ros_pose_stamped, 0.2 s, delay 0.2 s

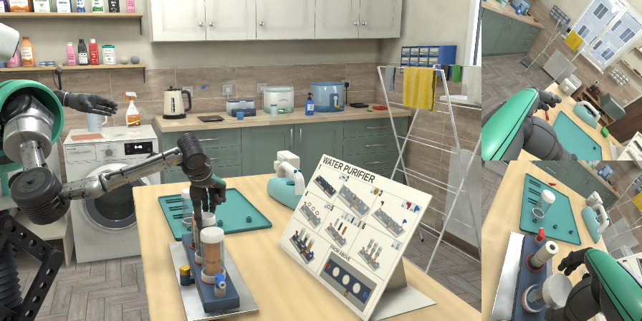R 221 -626 160, 1 -1 -100, 92 38 0, 63, tips 15 7 124, 24 86 126, 6 86 126, -10 40 66, -21 39 59. L 494 95 366, 1 -96 -27, -100 -4 8, 96, tips 15 12 123, 21 -106 124, 4 -106 125, -13 -107 122, -28 -104 102. Base. Camera -580 -1316 570, 79 56 -24, 58 -82 -2
right_pose: {position: {x: 0.2209, y: -0.6256, z: 0.1603}, orientation: {x: 0.555, y: 0.832, z: -0.004, w: 0.007}}
right_gripper: {position: 0.0635}
right_thumb: {thumb_x: 0.0148, thumb_y: 0.0074, thumb_z: 0.1244}
right_index: {index_x: 0.0235, index_y: 0.0861, index_z: 0.1256}
right_middle: {middle_x: 0.0064, middle_y: 0.0856, middle_z: 0.1257}
right_ring: {ring_x: -0.0097, ring_y: 0.0401, ring_z: 0.0660}
right_little: {little_x: -0.0214, little_y: 0.0389, little_z: 0.0593}
left_pose: {position: {x: 0.4944, y: 0.0950, z: 0.3658}, orientation: {x: 0.590, y: -0.537, z: 0.412, w: 0.441}}
left_gripper: {position: 0.0960}
left_thumb: {thumb_x: 0.0151, thumb_y: 0.0120, thumb_z: 0.1231}
left_index: {index_x: 0.0211, index_y: -0.1056, index_z: 0.1242}
left_middle: {middle_x: 0.0040, middle_y: -0.1062, middle_z: 0.1253}
left_ring: {ring_x: -0.0126, ring_y: -0.1069, ring_z: 0.1215}
left_little: {little_x: -0.0281, little_y: -0.1044, little_z: 0.1022}
base: {forward: 0.0000, left: 0.0000, turn_left: 0.000}

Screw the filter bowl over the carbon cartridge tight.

right_pose: {position: {x: 0.2198, y: -0.6247, z: 0.1607}, orientation: {x: 0.135, y: 0.991, z: -0.003, w: 0.006}}
right_gripper: {position: 0.0600}
right_thumb: {thumb_x: 0.0148, thumb_y: 0.0104, thumb_z: 0.1244}
right_index: {index_x: 0.0235, index_y: 0.0841, index_z: 0.1256}
right_middle: {middle_x: 0.0064, middle_y: 0.0826, middle_z: 0.1257}
right_ring: {ring_x: -0.0097, ring_y: 0.0402, ring_z: 0.0658}
right_little: {little_x: -0.0212, little_y: 0.0389, little_z: 0.0593}
left_pose: {position: {x: 0.4946, y: 0.0952, z: 0.3657}, orientation: {x: 0.590, y: -0.537, z: 0.412, w: 0.441}}
base: {forward: 0.0000, left: 0.0001, turn_left: 0.000}
